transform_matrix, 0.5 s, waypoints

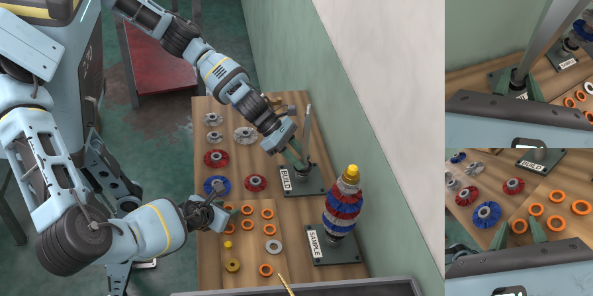R 415 -208 26, 49 62 -62, 78 -62 0, 42. L 626 -91 82, 67 -41 -62, -52 -85 0, 32. Base. Camera 412 -938 971, -1 71 -70, 100 -1 -2
right matrix: 0.381 0.785 0.489 0.415 0.486 -0.620 0.616 -0.208 0.787 0.003 -0.617 0.026; gripper: 0.042
left matrix: 0.527 -0.523 0.669 0.626 -0.321 -0.852 -0.413 -0.091 0.787 0.003 -0.617 0.082; gripper: 0.032
base: 0.000 0.000 0.000

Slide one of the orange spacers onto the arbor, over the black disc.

right matrix: 0.380 0.785 0.489 0.415 0.486 -0.620 0.616 -0.208 0.787 0.003 -0.617 0.026; gripper: 0.000
left matrix: 0.529 -0.524 0.667 0.624 -0.321 -0.852 -0.414 -0.091 0.785 0.005 -0.619 0.082; gripper: 0.043
